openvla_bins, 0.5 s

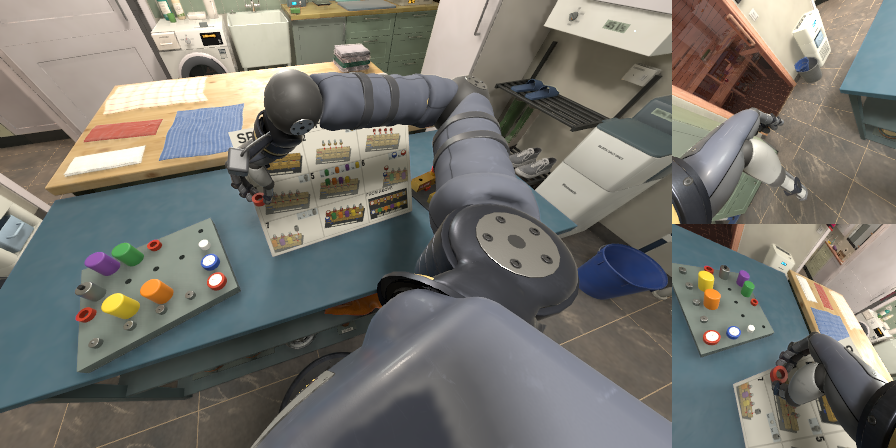R -157 -57 456, -1 61 80, -92 -32 23, 20, tips 15 29 124, 24 65 126, 6 63 125, -10 43 56, -22 42 51. L -568 407 42, 0 61 79, 96 22 -16, 96, tips 15 12 123, 21 -106 124, 4 -106 125, -12 -107 122, -28 -104 102. Base. Head -45 52. Camera 520, 0 -61 -79

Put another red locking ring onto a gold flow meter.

215 93 146 128 127 126 13 128 127 129 128 128 128 128 129 129 128 128 128 128 128 128 128 128 128 128 128 128 255 128 128 128 128 128 128 128 128 128 128 128 128 128 128 128 128 128 128 128 128
